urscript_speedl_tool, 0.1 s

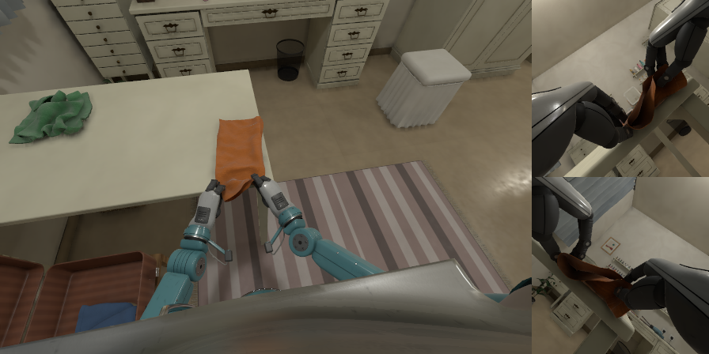R -22 585 336, -39 62 68, -30 -79 54, 0, tips 23 65 116, 21 75 125, 5 38 120. L -134 583 312, 12 61 78, -10 79 -61, 5, tips 16 -37 124, 21 -57 125, 4 -57 125. Base. Head -10 58. Camera 1378, 0 85 53, 100 0 0

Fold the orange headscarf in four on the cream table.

speedl(in_tool([0.003, -0.015, -0.004, 0.00, 0.00, 0.00]), a=5) # right
rq_move(255) # right
set_thumb([0.000, 0.000, 0.000]) # right
set_index([0.000, 0.000, 0.000]) # right
set_middle([0.000, 0.000, 0.000]) # right
speedl(in_tool([0.000, 0.014, -0.019, 0.00, 0.00, 0.00]), a=5) # left
rq_move(217) # left
set_thumb([-0.005, -0.010, 0.002]) # left
set_index([0.002, 0.028, 0.000]) # left
set_middle([-0.002, 0.028, 0.000]) # left
set_base([0.000, 0.000, 0.00])
set_head([0.00, 0.00])
